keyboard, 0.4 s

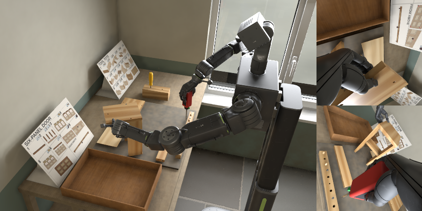R 188 1035 1504, 1 100 2, -92 1 -38, 33, tips 0 19 102, 21 62 105, 5 68 105, -12 65 103, -23 61 92. L -217 1043 1295, -26 0 97, 0 -100 0, 9, tips 13 -29 104, 20 -50 105, 5 -51 105, -8 -36 47, -18 -35 43. Base. Camera 2134, 1 58 81, 100 -2 0

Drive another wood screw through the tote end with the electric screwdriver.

R> d4 f34 s1 x15 thumb -2 0 1 L> x9
